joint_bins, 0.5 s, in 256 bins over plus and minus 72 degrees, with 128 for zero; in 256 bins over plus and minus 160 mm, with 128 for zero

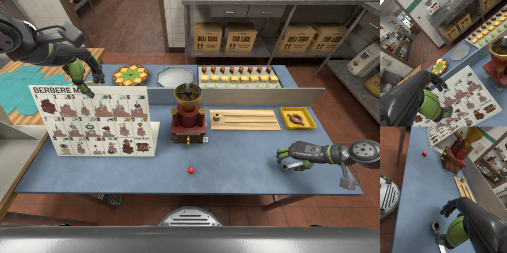R joints 86 94 -121 109 119 -32 -67, 322 -386 48, 0 0 -100, 58 81 0, 46, tips 15 17 124, 23 77 125, 6 78 125, -10 40 66, -22 39 60. L joints 117 70 -95 126 79 -80 56, 430 265 342, 0 0 -100, -100 1 0, 43, tips 15 -18 124, 24 -75 126, 6 -76 125, -10 -40 66, -22 -39 59. Torso joints 460. Base. Head 0 54. Camera 94 -1 619, 58 0 -81, 0 -100 0

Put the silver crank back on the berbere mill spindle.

125 124 124 123 136 132 116 97 128 132 128 128 124 128 128 125 128 128 128 128 128 128 128 128 128 128 128 128 128 128 114 128 128 128 128 128 128 128 128 128 128 128 128 128 128 128 128 128 128 128 128 128
